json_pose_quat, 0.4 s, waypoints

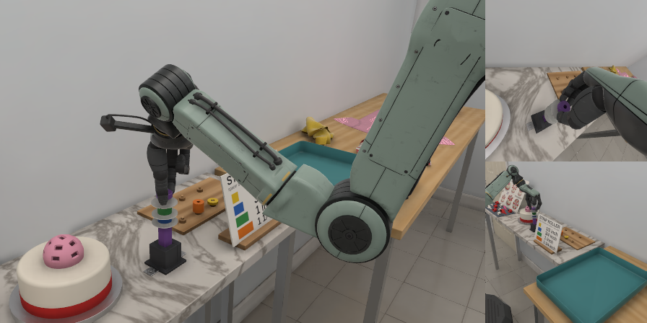R 549 165 174, 1 1 -100, 85 -53 0, 24, tips 20 34 149, 31 76 150, 9 77 150, -14 52 68. Base. Camera -165 511 552, 74 -56 -36, -59 -81 5
{"arm": {"position": [0.549, 0.165, 0.174], "rotation": [0.001, -0.876, -0.483, -0.005], "gripper": 0.024, "thumb": [0.020, 0.034, 0.149], "index": [0.031, 0.076, 0.150], "middle": [0.009, 0.077, 0.150], "ring": [-0.014, 0.052, 0.068]}, "base": [0.000, 0.000, 0.000]}

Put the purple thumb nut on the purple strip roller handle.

{"arm": {"position": [0.549, 0.166, 0.173], "rotation": [-0.002, -0.852, -0.524, 0.000], "gripper": 0.027, "thumb": [0.020, 0.032, 0.149], "index": [0.031, 0.077, 0.150], "middle": [0.009, 0.078, 0.150], "ring": [-0.014, 0.051, 0.068]}}
